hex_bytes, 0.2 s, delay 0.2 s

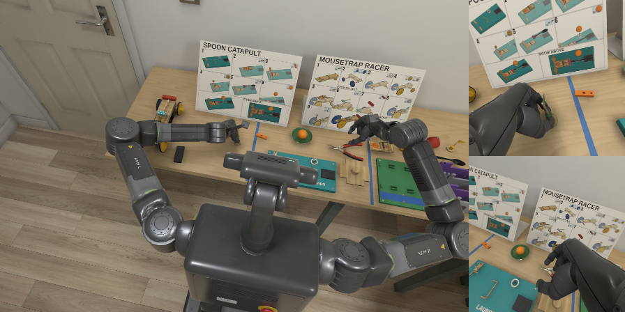R 425 815 633, -40 91 7, 19 0 98, 19, tips 15 23 124, 15 71 126, 6 43 74, -10 41 66, -22 40 59. L 34 987 749, 38 93 2, 7 0 -100, 1, tips 16 -36 123, 16 -60 124, 7 -44 69, -10 -40 61, -21 -39 55. Base. Camera 1023, 2 83 56, 100 -2 0

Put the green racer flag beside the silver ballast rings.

800800800800800800CDD800800800800800800800800800800800800800800800855800729800800800FFF8008008008008008008017FF7EF8017FB7F08008007F4800800800
